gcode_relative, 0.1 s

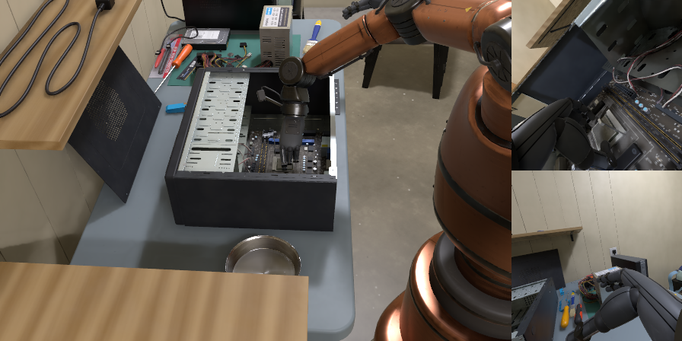R 586 -100 212, 6 90 -44, 98 1 17, 81, tips 13 -10 103, 18 89 104, 3 90 105, -11 90 102. L 465 276 26, 5 6 -100, 71 -70 -1, 25, tips 13 -13 91, 13 -66 91, 5 -36 62, -8 -34 55. Camera -250 904 907, 58 -44 -69, -64 -77 -5

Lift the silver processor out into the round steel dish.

T2 G91 G1 X0.0 Y-0.1 Z-1.9 A0.0 B0.0 C0.0 S24.8
